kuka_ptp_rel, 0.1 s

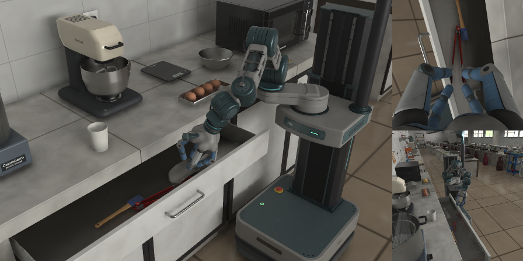R joints 55 -75 42 86 38 44 138, 627 -134 183, 17 -40 -90, -84 -54 8, 37, tips 0 -30 156, 27 0 155, 0 27 155, -27 0 155. Torso joints 518. Camera 1491 689 1024, -63 -58 -52, -68 74 0

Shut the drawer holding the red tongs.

PTP_REL {A1 -1.47, A2 -3.25, A3 0.07, A4 2.60, A5 3.31, A6 -0.27, A7 2.78}
GRIP(46.7)
SET_thumb({thumb_x 0.0, thumb_y -3.8, thumb_z 1.6})
SET_index({index_x 7.0, index_y 0.0, index_z 2.7})
SET_middle({middle_x 0.0, middle_y 7.7, middle_z 2.4})
SET_ring({ring_x -6.4, ring_y 0.0, ring_z 3.1})
